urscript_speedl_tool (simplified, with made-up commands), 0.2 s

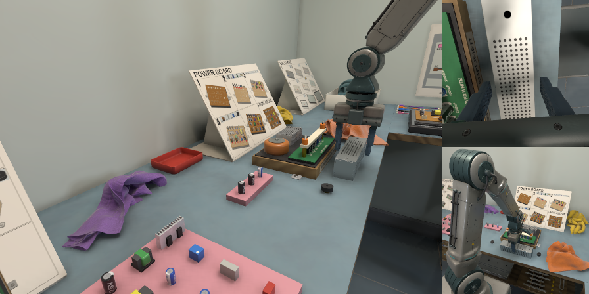R 353 255 645, 0 100 0, 82 0 -58, 64. Base. Camera 1105, -1 35 94, 100 4 0

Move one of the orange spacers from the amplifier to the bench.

speedl(in_tool([0.004, -0.008, -0.141, 0.00, 0.00, 0.00]), a=5)
rq_move(107)
set_base([0.000, 0.000, 0.00])
